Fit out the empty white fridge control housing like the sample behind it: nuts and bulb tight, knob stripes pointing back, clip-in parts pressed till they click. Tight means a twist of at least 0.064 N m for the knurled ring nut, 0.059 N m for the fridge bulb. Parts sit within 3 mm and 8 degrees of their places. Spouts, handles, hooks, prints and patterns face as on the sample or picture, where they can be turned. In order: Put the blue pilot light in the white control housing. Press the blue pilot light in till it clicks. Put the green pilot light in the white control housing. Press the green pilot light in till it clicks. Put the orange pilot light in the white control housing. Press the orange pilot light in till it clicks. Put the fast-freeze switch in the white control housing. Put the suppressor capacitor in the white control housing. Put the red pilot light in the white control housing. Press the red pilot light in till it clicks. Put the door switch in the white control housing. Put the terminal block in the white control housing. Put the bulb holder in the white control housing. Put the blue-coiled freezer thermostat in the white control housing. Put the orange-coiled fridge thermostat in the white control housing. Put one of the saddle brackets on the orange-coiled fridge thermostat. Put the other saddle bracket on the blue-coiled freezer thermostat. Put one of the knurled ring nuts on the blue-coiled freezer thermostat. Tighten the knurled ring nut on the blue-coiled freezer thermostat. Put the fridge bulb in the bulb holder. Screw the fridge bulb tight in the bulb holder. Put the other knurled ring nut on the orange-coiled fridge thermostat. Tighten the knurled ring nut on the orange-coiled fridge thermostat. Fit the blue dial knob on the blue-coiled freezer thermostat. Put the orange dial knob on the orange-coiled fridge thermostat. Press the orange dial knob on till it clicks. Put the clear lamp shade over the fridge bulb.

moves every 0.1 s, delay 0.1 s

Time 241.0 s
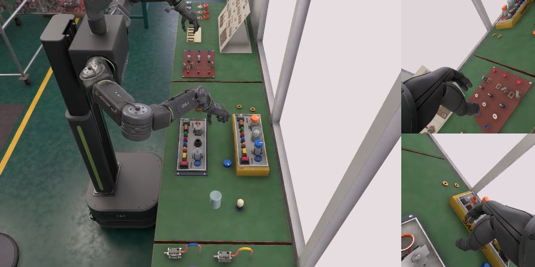C547 R521748502500600500593501535044t513511605i520568605m505568605r491534555l482533550e455683436 L487724638500600500403500525036t513485605i520436606m506436605r491466555l482467550e400700677

R535501557501481499500
R534502556501481499500
R534505556501482499500
R533509555501483499500
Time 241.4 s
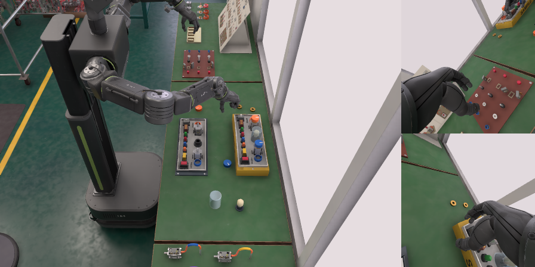C547 R534748523499600500582501557044t513511605i520568605m505568605r491534555l482533550e470683452 L487724638500600500403500525036t513485605i520436606m506436605r491466555l482467550e400700677

R532516551500485499500
R528522546501487499500
R520526532501490499500
R511526519501493499500e507524528
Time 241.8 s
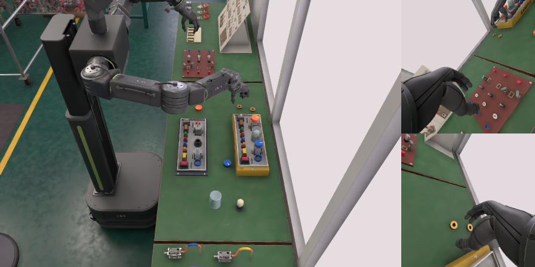C547 R545753542499600500569501572044t513511605i520568605m505568605r491534555l482533550e480691472 L487724638500600500403500525036t513485605i520436606m506436605r491466555l482467550e400700677

R505518507e502514514
R501509501e501506507
hold
hold
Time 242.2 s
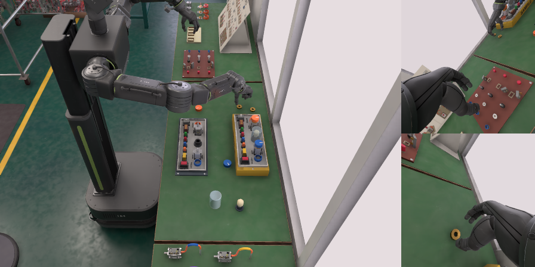C547 R549760547500600501565500576044t513511605i520568605m505568605r491534555l482533550e482697479 L487724638500600500403500525036t513485605i520436606m506436605r491466555l482467550e400701677

hold
R499500499
hold
R499500498
R498499497
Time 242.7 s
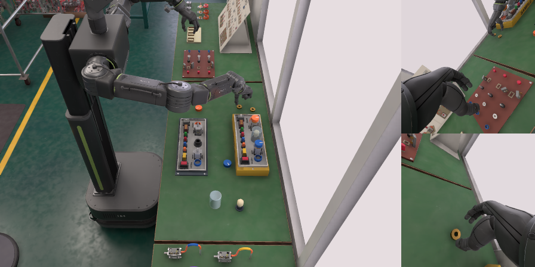C547 R549760547500600501565500576044t513511605i520568605m505568605r491534555l482533550e482697479 L487724638500600500403500525036t513485605i520436606m506436605r491466555l482467550e400700677

hold
hold
hold
R498505499500499500500t500503500i500497500m500497500
R497512498499499500500t500505499
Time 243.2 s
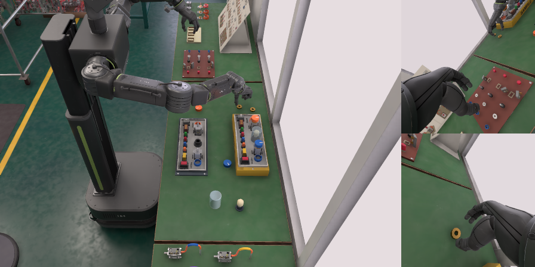C547 R548760547500600501565500576044t513511605i520568605m505568605r491534555l482533550e482697479 L487724638500600500403500525036t513485605i520436606m506436605r491466555l482467550e400700677

R497517498t501515498i499493500m500493499r500500498l500500498
R498519499t500503500i500499501m500498500r501500500l501500500
R499516499t500497500m500501500
R499512499t499493501i500502500r500500501l500500501
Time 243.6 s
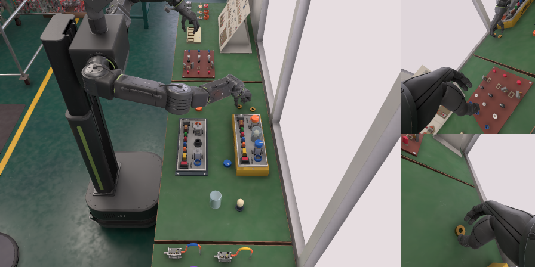C547 R548765546500600500564501577029t513521604i520563605m505562605r492534554l482533549e482700479 L487724638500600500403500525036t513485605i520436606m506436605r491466555l482467550e400700677

hold
R498502499
R498501499
hold
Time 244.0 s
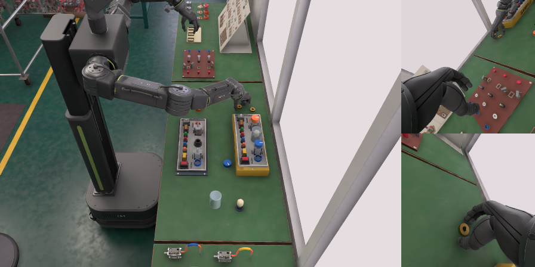C547 R548768546500600500564500577038t512514604i520565605m505565605r492534555l482533550e482702480 L487724638500600500403500525036t513485605i520436606m506436605r491466555l482467550e400700677

R499501499
hold
Rm501500500
Rt500504500i500497500m501498500
Rt500506500i500495500m500495500
hold
Ri500495500m500495500
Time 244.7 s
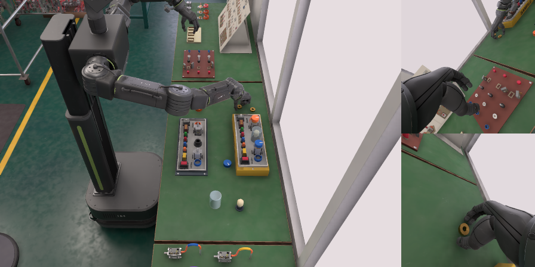C547 R548768546500600500564500577035t512514605i520562605m505562605r492534555l482533550e482702480 L487724638500600500403500525036t513485605i520436606m506436605r491466555l482467550e400700677

Rt500506500i500495500m500495500
Ri500495500m500495500
Rt500506500i500495500m500495500
Rt500508499i500495500m500495500
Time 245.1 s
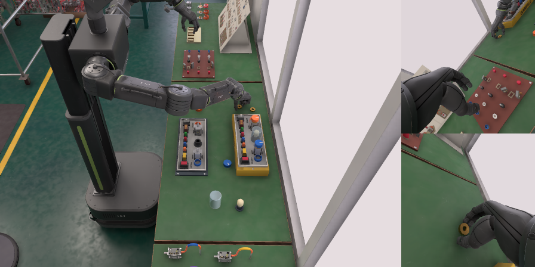C547 R548768546500600499564501577028t512515605i520557605m505556605r492534555l482533550e482702480 L487724638500600500403500525036t513485605i520436606m506436605r491466555l482467550e400700677

Rt500509499i500495500m500495500
Ri500495500m500495500
Rt500508499i500495500m500495500
Rt500502500m500499500
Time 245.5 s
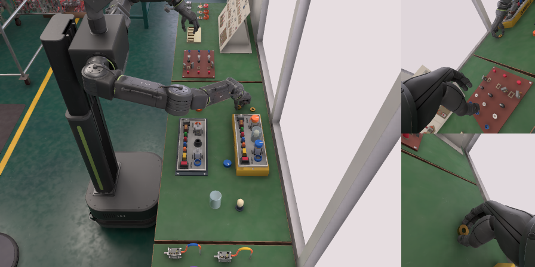C547 R548768546500600500564501577020t512519605i520552606m505551606r492534555l482533550e482702480 L487724638500600500403500525036t513485605i520436606m506436605r491466555l482467550e400700677

Rt501508499i500498499m500498499
Rt501513497i499496498m500497498r500500498l501500498
R498501499t501515496m500495497
R499498499i499494498m499494497r500500497
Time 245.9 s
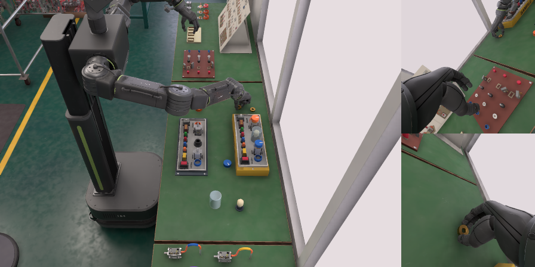C547 R548768546500600500564500577019t512519605i520551605m506550605r492534554l482533549e482702480 L487724638500600500403500525036t513485605i520436606m506436605r491466555l482467550e400700677

R499493500m499494498l501500498
R499485500t501513497i499493498r500500498
R498479499
R498482498r500500498l500500498
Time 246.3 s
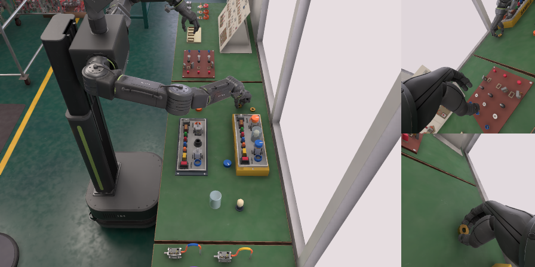C547 R548766547500600500564501577017t512521605i520551605m505551605r492534552l483533547e482701480 L487724638500600500403500525036t513485605i520436606m506436605r491466555l482467550e400700677

hold
hold
Rr500500498l500500498
hold
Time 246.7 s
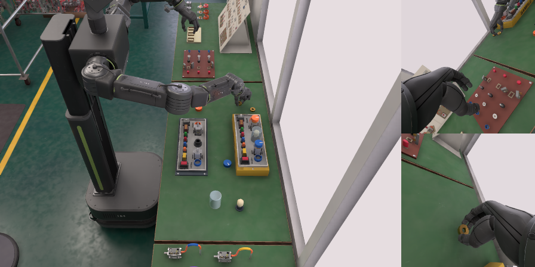C547 R548762546500600500564500577017t512521605i520551606m505550606r492534550l482533545e482698478 L487724638500600500403500525036t513485605i520436606m506436605r491466555l482467550e400700677

R499497499500499500500
R497487496500497500500
R493475490500494500500r500501499l500501499e498486488
R486467478501490500500
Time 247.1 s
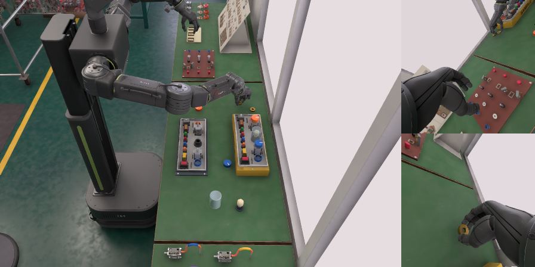C547 R548760546500600500563501578017t512521605i520551606m505550606r492534549l482533544e482698478 L487724638500600500403500525036t513485605i520436606m506436605r491466555l482467550e400700677

R477466465501487500500
R471471455500484500500
R468477449500482500500r500501499l500501500
R466484447500481501500
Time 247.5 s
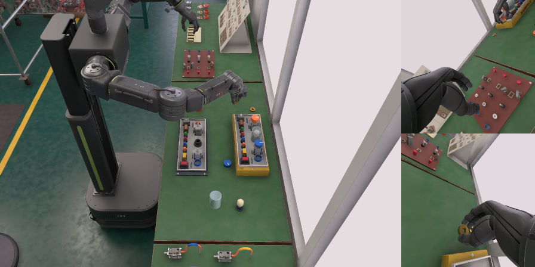C547 R540749534500600500549500587017t512521605i520551606m505550606r492534548l482534543e477693465 L487724638500600500403500525036t513485605i520436606m506436605r491466555l482467550e400700677

R465490446500479501500e471503455
R465493445500478501500e470503459
R464495445500478501500e471503464
R464497445500478501500e470504467
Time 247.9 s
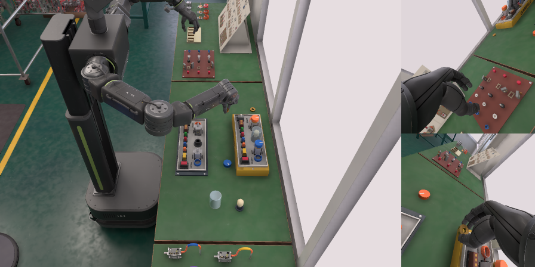C547 R528745515501600500526500597017t512521605i520551606m505550606r492535547l482535543e468693448 L487724638500600500403500525036t513485605i520436606m506436605r491466555l482467550e400700677

R465499445500478501500e469504470
R465500444500478501500e471504474
R465500445500479501500e470503476
R465500445500480501500e470501478
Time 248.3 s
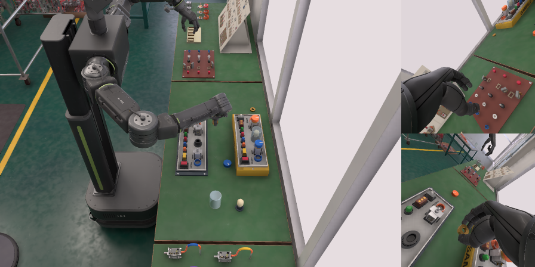C547 R516745495501600500500500600017t512521605i520551606m505550606r492535547l482535543e456694436 L487724638500600500403500525036t513485605i520436606m506436605r491466555l482467550e400700677

R464502446499482501500
R466506448499484501500
R470509454500486501500e476498486
R478514466500490501500e483498491
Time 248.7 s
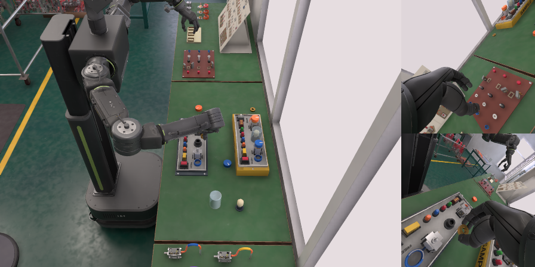C547 R504746477500600500478500598017t512521605i520551606m505550606r492535547l482535543e445695428 L487724638500600500403500525036t513485605i520436606m506436605r491466555l482467550e400700677

R487516479500493501500e492498496
R493513491e497501499
hold
R499502499499500500500m500493497r499501500
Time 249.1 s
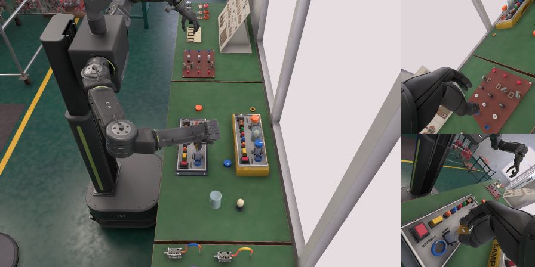C547 R500751470499600501470499596017t512521605i520551606m505550606r492535547l482535543e441694426 L487724638500600500403500525036t513485605i520436606m506436605r491466555l482467550e400700677

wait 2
R499499500
hold
R499499501
R499499501
hold
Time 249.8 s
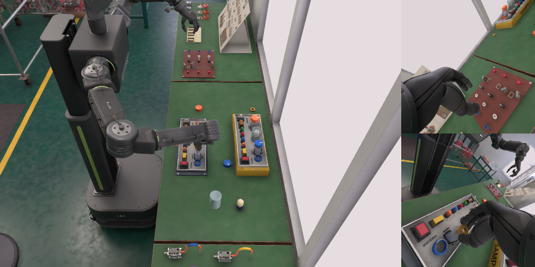C547 R500751469499600500471500596017t512521605i520551606m505550605r491536547l482535543e441695426 L487724638500600500403500525036t513485605i520436606m506436605r491466555l482467550e400700677

hold
R498499501
R497501501
R497504500
R498508500
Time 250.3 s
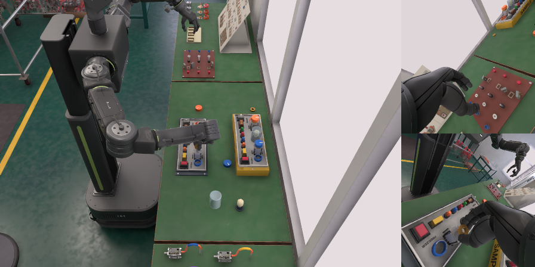C547 R499751470500600500471500596017t512521605i520551606m505550605r491536547l482535543e440695426 L487724638500600500403500525036t513485605i520436606m506436605r491466555l482467550e400700677

R499510500
R499510500
R499508500
R499505500
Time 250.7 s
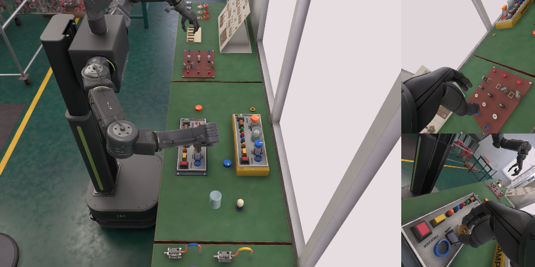C547 R499755470499600500471500596017t512521605i520551606m505550605r491536547l482535543e441696426 L487724638500600500403500525036t513485605i520436606m506436605r491466555l482467550e400700677

R499503500
hold
hold
hold
R499499500500502499500t500511498m500494497
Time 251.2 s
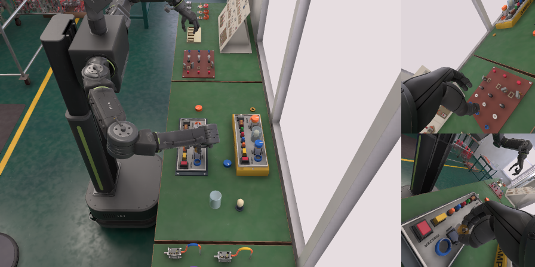C547 R499756470499600500471500596017t512520605i520551605m505550605r491536547l482535543e441696426 L487724638500600500403500525036t513485605i520436606m506436605r491466555l482467550e400700677

R499499500500507500500t500510498i499494498m500495498
R500499500500525500500t500509498
R501499500500543500500i499495498m500496498r500500501
R500498500500552499500i499496499l500500501
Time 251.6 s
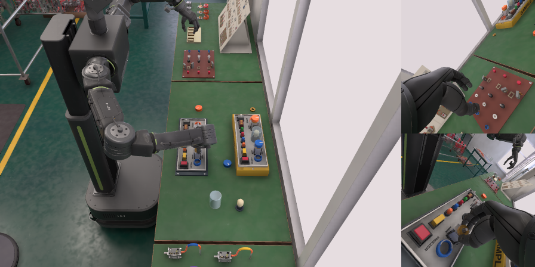C547 R500756470499600500488500599018t512519605i520550605m505550605r491536547l482535543e439696425 L487724638500600500403500525036t513485605i520436606m506436605r491466555l482467550e400700677

R500498500501550499500r500499501
R500498500501545499500t501509498r500499501
R500499500501541499500m500496499l501499501
R500499500501537499500r500500501
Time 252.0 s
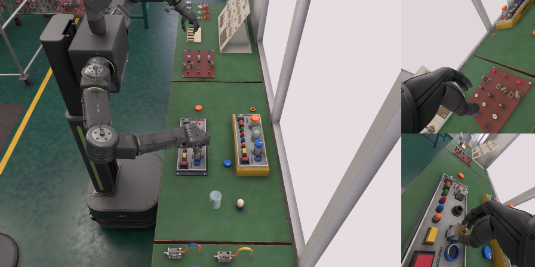C547 R500756470500600500547501589018t511520605i520551606m505550605r491535549l481535544e426695421 L487724638500600500403500525036t513485605i520436606m506436605r491466555l482467550e400700677

R500499500501535500500t502508499i499496499
R499499499500534500500
R500499499500534500500
R500499499500534500500l500500501
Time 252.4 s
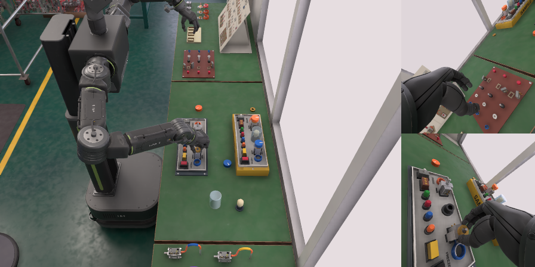C547 R500756469500600500580501561018t512519605i520551606m505550606r491535549l482534545e420694419 L487724638500600500403500525036t513485605i520436606m506436605r491466555l482467550e400700677

R500499499500533500500
R499499499500533499500
R499499499500534499500
R500498499500536499500
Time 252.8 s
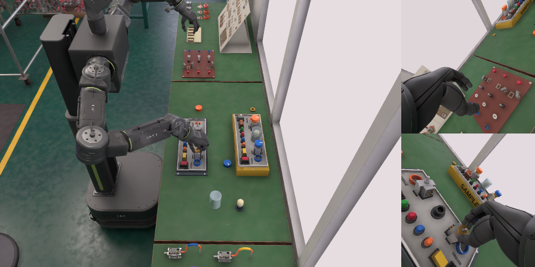C547 R500756469500600500597501524018t512519605i520551606m505550606r491535550l482534545e419695419 L487724638500600500403500525036t513485605i520436606m506436605r491466555l482467550e400700677

R500499499501539499500e519501503
R499500499500545500500
R498500499500547500500
R498500500500534500500
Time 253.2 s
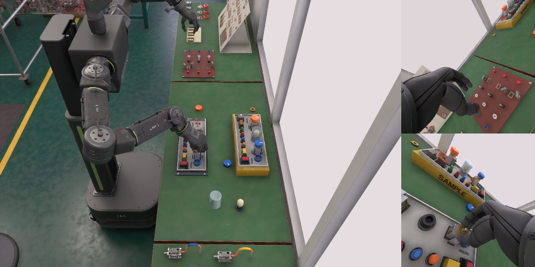C547 R500756468500600500597500474018t512519605i520551606m505550606r491535550l482534545e424695420 L487724638500600500403500525036t513485605i520436606m506436605r491466555l482467550e400700677

hold
R498500500500506500500
hold
hold
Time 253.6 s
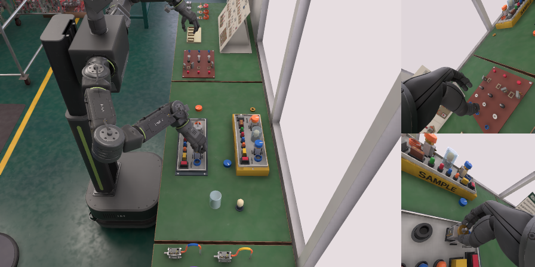C547 R500756468501600500588500453018t512520605i520551606m505550606r491535550l482534545e430696422 L487724638500600500403500525036t513485605i520436606m506436605r491466555l482467550e400700677

hold
R499500500500499500500t501506499i499497499m500497499
Rt500502500i500499500m500499500
R499499500500498500500t500499500i500501500m500501500
R499499500500495500500t500499500i500501500m500501500
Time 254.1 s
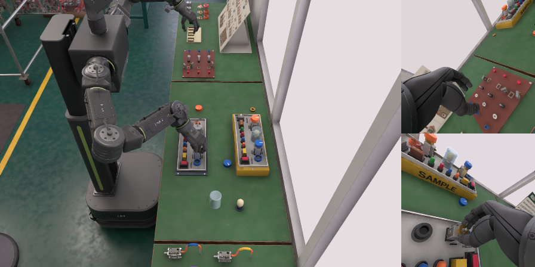C547 R500756468500600500588500453019t512519605i520551606m506551606r491535550l482534545e430696422 L487724638500600500403500525036t513485605i520436606m506436605r491466555l482467550e400700677

R500498501500477501500t500498500i500502500m500502500
R500497501500456501500t500497500i500502500m500503500
R500497500500442500500t500495500i500507500m500508500r500500501l500500501
R500496500500438499500t500497500i500508500m500510499
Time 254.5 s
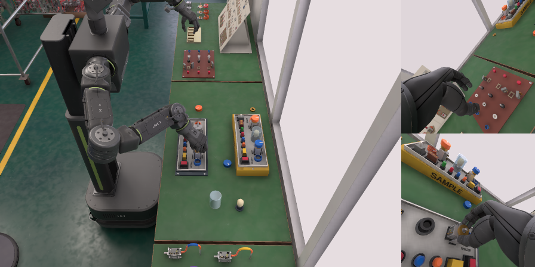C547 R500756469498600500597502476023t512517605i520553606m505553606r491535550l482534545e426695421 L487724638500600500403500525036t513485605i520436606m506436605r491466555l482467550e400700677

R501497500501439498500t500501499i500506499m500507499r500500502l500500501
R501497501501441498500m500502499l500500501
R500498502501441499500t500503500r500500502l500500501
R499498502501439499500m500499500l500500501
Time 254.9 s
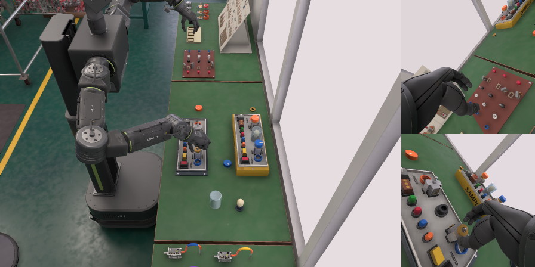C547 R500755469498600499587502549032t512516605i520560605m506562605r491535551l481534547e419694419 L487724638500600500403500525036t513485605i520436606m506436605r491466555l482467550e400700677

R498498501502437499500r500500502l501500501e531500507 Le501500500
R497499501502435499500l501500501
R497500499501434500500l501500501
R498501498500437500500r500500501l500500501
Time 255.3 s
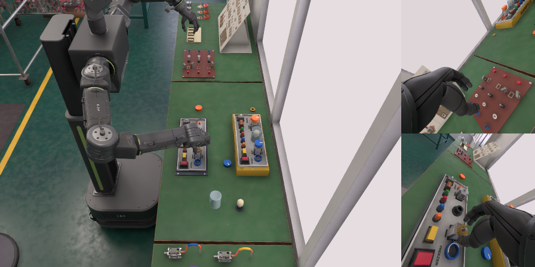C547 R500755469500600500529501596031t512518605i520561605m505561605r491535553l482534548e428695421 L487724638500600500403500525036t513485605i520436606m506436605r491466555l482467550e400700677

R498501499500456500500l500500501
R498501500500478501500r500499501
hold
hold
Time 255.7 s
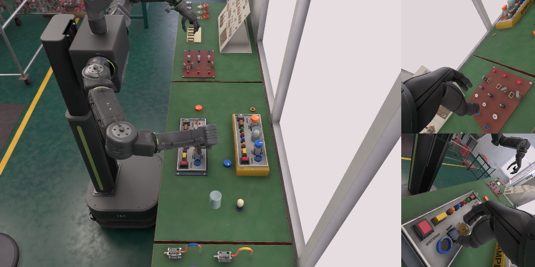C547 R500756469500600500472500596030t512518605i520561605m505561605r491535554l482534549e440696426 L487724638500600500403500525036t513485605i520436606m506436605r491466555l482467550e400700677

R499499499500500500500r500499501l500499501
hold
hold
R499500500l501500500
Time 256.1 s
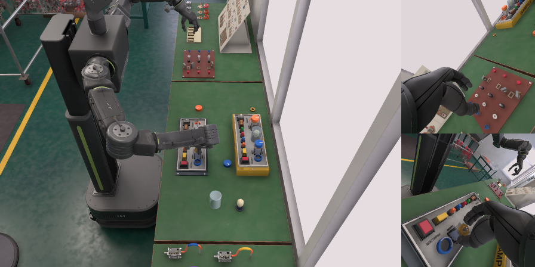C547 R499756469500600500471500596030t512518605i520561605m505561605r491534555l482533550e441696426 L487724638500600500403500525036t513485605i520436606m506436605r491466555l482467550e400700677

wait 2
R499501499
hold
R499500500
hold
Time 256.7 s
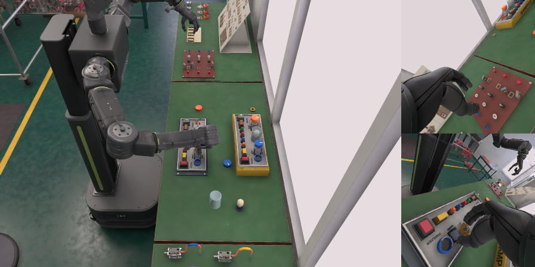C547 R500756469500600500471500596030t512518605i520561605m505561605r492534556l482533550e441696426 L487724638500600500403500525036t513485605i520436606m506436605r491466555l482467550e400700677

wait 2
Rt500507499i500496500m500495500
R499500500500501500500
R499500500500503500500i500496500m500495500
R499499500500508500500t500499500i500496500m500495500
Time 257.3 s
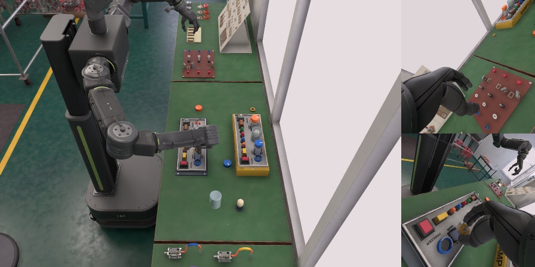C547 R499756469500600500471500596023t512522604i520558605m505557605r492534556l482533550e441696426 L487724638500600500403500525036t513485605i520436606m506436605r491466555l482467550e400700677

R499499500500526500500i500496500m499500500
R499498501499545500500i500496500m500501500e467494486
R498498500500557499500i500496500
R498498501501559499500t501504499i499499499m500497499r500500499
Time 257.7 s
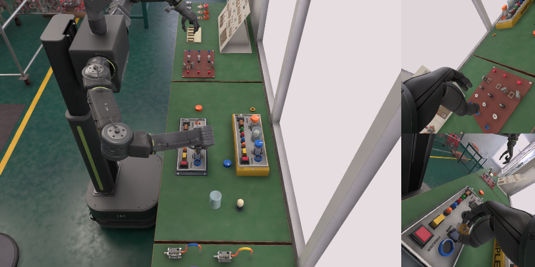C547 R500756469499600499498501600022t512521605i520554605m505556605r492534556l482533550e435696424 L487724638500600500403500525036t513485605i520436606m506436605r491466555l482467550e400700677

R499498501501556499500r500500498l500500499
R500498501501551499500t501504499l500500498
R501499500501548499500i500499500r500500498
R500499500501546499500t500503500r500501498l500500498
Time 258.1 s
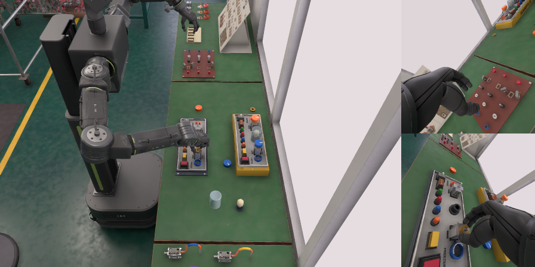C547 R499756469499600499563501578020t513522604i519554604m505556605r492534554l482533549e422694420 L487724638500600500403500525036t513485605i520436606m506436605r491466555l482467550e400700677

R500499500501544499500t499503500
R500498499500544499500
R500498498500545499500r500500499
R500499499500549499500
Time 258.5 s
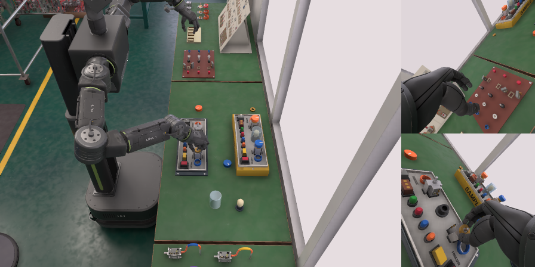C547 R499756469499600500594501534019t513523604i520554605m505556605r492534552l482533547e418694419 L487724638500600500403500525036t513485605i520436606m506436605r491466555l482467550e400700677

R499500499500555499500e529502505
R499500499500557499500
R499500499500542498500
hold
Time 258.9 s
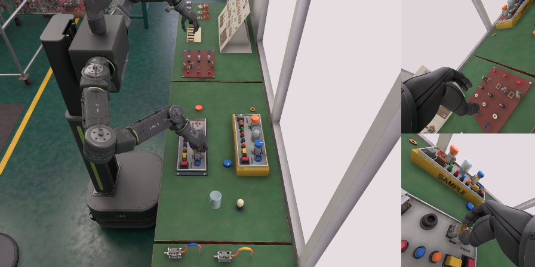C547 R500756469499600500596501470019t513523605i520554605m505556605r492534552l482533547e427695421 L487724638500600500403500525036t513485605i520436606m506436605r491466555l482467550e400700677

hold
hold
hold
Rt499502500i500499500m500498500
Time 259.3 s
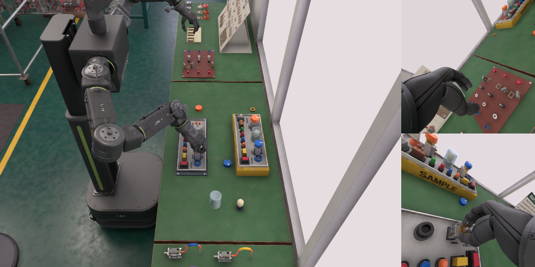C547 R500756469501600500588499453019t513523605i520554605m505556605r492534552l482533547e431696422 L487724638500600500403500525036t513485605i520436606m506436605r491466555l482467550e400700677

R499500500500499501500t500501500m500499500
Rt500499500i500501500m500501500
R499499499500495500500m500501500
R499498499500476500500t500498500i500502500m500502500
R500497499500456500500t500497500i500503500m500503500
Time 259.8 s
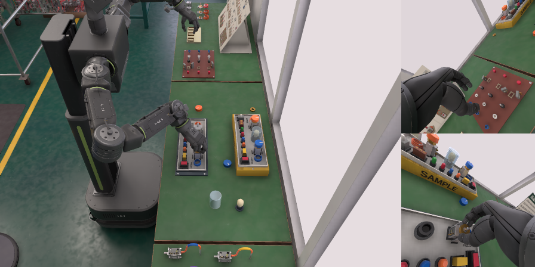C547 R500756469500600500589500455021t513522605i520555605m505557605r492534552l482533547e430696422 L487724638500600500403500525036t513485605i520436606m506436605r491466555l482467550e400700677

R500497499500443500500t500496500i500504500m500504500
R501497499501439500500i500504500r500500501l500500501
R502497499501439499500i500503500r500500502
R502497500501440498500
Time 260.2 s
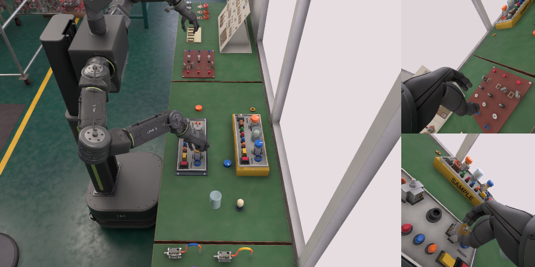C547 R499756469498600499599502514029t512518605i520559605m505561606r492534552l482533547e420694419 L486724638500600500403500525036t513485605i520436606m506436605r491466555l482467550e400700677

R501498501502440498500i500501500r500500502l500500501
R500498502502439499500r500500502l500500501
R499498502502437499500l501500501e534501507
R499499501501435499500l501500501
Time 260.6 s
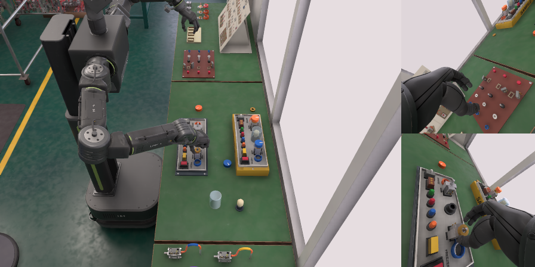C547 R500756469499600499564502577030t512518605i520560605m505561606r492534554l482533548e422694420 L487724638500600500403500525036t513485605i520436606m506436605r491466555l482467550e400700677

R499500500501434499500
R498501499501438500500l500500501
R498501499501456500500e534501514
hold
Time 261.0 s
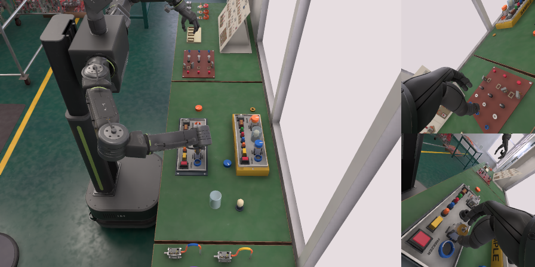C547 R500756469500600500490500599031t512517605i520560605m505561606r492534555l482533549e436696424 L487724638500600500403500525036t513485605i520436606m506436605r491466555l482467550e400700677

hold
hold
hold
Rt500504500i500498500m500497500
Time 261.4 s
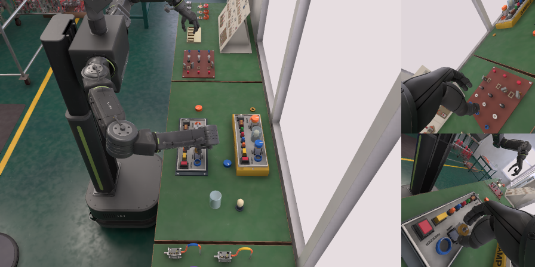C547 R499756469500600501471499596031t512517605i520560605m505561606r492534555l482533550e441695426 L487724638500600500403500525036t513485605i520436606m506436605r491466555l482467550e400700677

R500500500499501500500t500506500i500496500m500494500
R499500500499503500500i500496500
R499500500500508500500t500505500i500496500m500494500
R499499501500526500500t500499500i500495500m500494500
